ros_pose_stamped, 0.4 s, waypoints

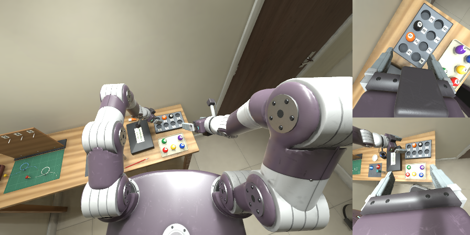R 363 -92 365, 54 42 -73, 41 -89 -21, 94. L 569 128 124, 40 -36 -84, -78 -62 -11, 94. Base. Camera 14 -2 920, 57 -1 -82, -2 -100 0
right_pose: {position: {x: 0.3635, y: -0.0919, z: 0.3648}, orientation: {x: -0.916, y: -0.165, z: -0.323, w: 0.171}}
right_gripper: {position: 0.0940}
left_pose: {position: {x: 0.5687, y: 0.1277, z: 0.1242}, orientation: {x: 0.858, y: -0.429, z: 0.271, w: 0.072}}
left_gripper: {position: 0.0940}
base: {forward: 0.0000, left: 0.0000, turn_left: 0.000}

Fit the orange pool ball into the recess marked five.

right_pose: {position: {x: 0.3636, y: -0.0917, z: 0.3647}, orientation: {x: -0.916, y: -0.166, z: -0.323, w: 0.171}}
left_pose: {position: {x: 0.5831, y: 0.1002, z: 0.1082}, orientation: {x: 0.906, y: -0.326, z: 0.255, w: 0.092}}
base: {forward: 0.0002, left: 0.0001, turn_left: 0.000}
